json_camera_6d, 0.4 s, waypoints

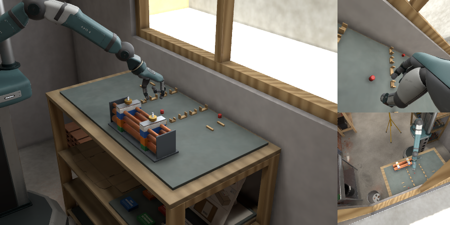R -60 -67 1693, 0 88 47, 99 -6 10, 25, tips 15 19 124, 15 75 125, 6 44 74. Base. Camera 853, -1 -88 -47
{"arm": {"position": [-0.060, -0.067, 1.693], "rotation": [-0.118, -0.468, 0.876, 0.993, -0.057, 0.103], "gripper": 0.025, "thumb": [0.015, 0.019, 0.124], "index": [0.015, 0.075, 0.125], "middle": [0.006, 0.044, 0.074]}, "base": [0.000, 0.000, 0.000]}

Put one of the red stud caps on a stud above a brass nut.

{"arm": {"position": [-0.029, -0.044, 1.745], "rotation": [-0.160, -0.467, 0.870, 0.987, -0.087, 0.135], "gripper": 0.026, "thumb": [0.015, 0.019, 0.124], "index": [0.015, 0.075, 0.125], "middle": [0.006, 0.044, 0.074]}, "base": [0.000, 0.000, 0.000]}
